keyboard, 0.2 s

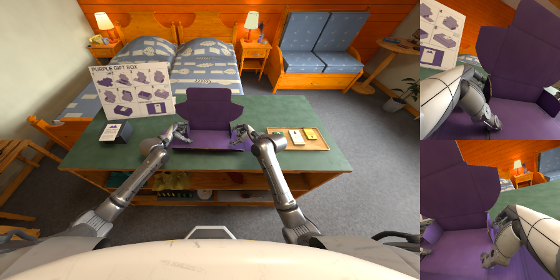R 116 583 471, -75 64 14, 18 0 98, 43, tips 12 11 130, 16 93 132, 7 47 80, -10 44 71. L -112 595 509, 82 51 25, 15 24 -96, 65, tips 10 2 135, 16 -111 135, 7 -48 73, -11 -45 64. Base. Head 0 52. Camera 629, 0 80 61, 100 0 0

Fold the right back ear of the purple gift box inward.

R> a22 s1 e3 x2 index 0 -1 0 L> x15 middle 0 0 -1 ring 0 0 -1
